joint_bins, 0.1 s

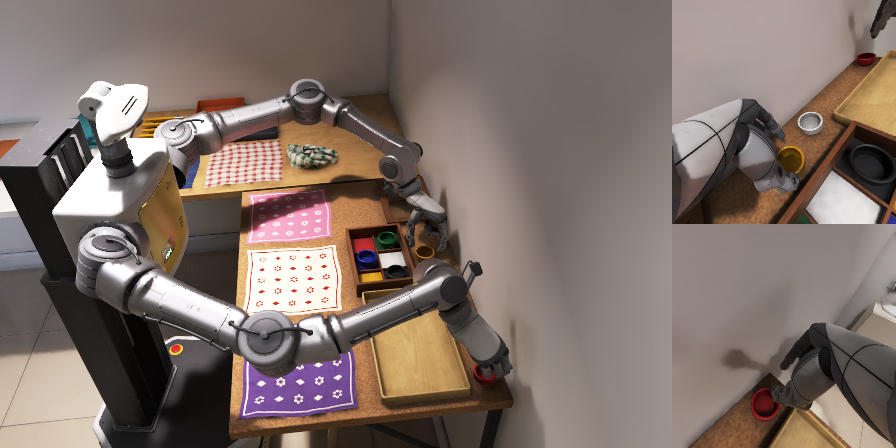R joints 74 40 -46 53 -144 78 -92, 877 -274 871, 29 18 -94, 53 -85 0, 17, tips 15 27 134, 17 73 135, 7 47 81, -11 43 71. L joints 84 53 -92 71 -73 33 -161, 763 133 831, -8 -29 -95, -96 26 0, 39, tips 12 -13 134, 16 -89 135, 7 -47 80, -11 -43 72. Torso joints 572. Base. Camera 641 -988 1805, -8 78 -63, 100 8 -4

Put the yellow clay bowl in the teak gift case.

128 128 128 128 128 128 128 42 128 128 128 128 128 128 128 128 128 128 128 128 127 128 128 128 128 127 128 96 128 128 128 128 128 128 128 128 128 128 128 128 128 128 128 128
